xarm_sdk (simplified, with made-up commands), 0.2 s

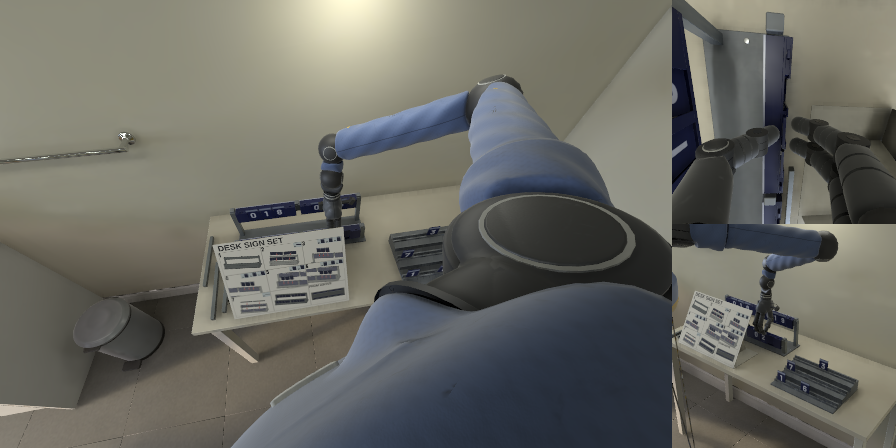R 596 -456 111, -6 5 -100, -85 52 8, 14, tips 0 -18 176, 15 18 178, -15 18 178. Base. Head -41 52. Camera 112 -58 954, 46 -40 -79, -65 -76 0
arm.set_servo_cartesian([596.4, -456.0, 111.1, 175.7, 0.9, -121.7])
arm.set_gripper_position(75)
arm.move_thumb(0.0, -17.5, 175.7)
arm.move_index(15.2, 18.4, 178.1)
arm.move_middle(-15.2, 18.5, 177.8)
base.move(0.0, 0.0, 0.0)
head.move(-40.9, 51.9)

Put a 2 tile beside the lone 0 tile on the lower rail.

arm.set_servo_cartesian([595.9, -455.7, 112.4, 175.7, 1.0, -121.7])
arm.set_gripper_position(117)
arm.move_thumb(0.0, -24.8, 176.0)
arm.move_middle(-15.2, 18.0, 177.8)
head.move(-40.7, 51.9)
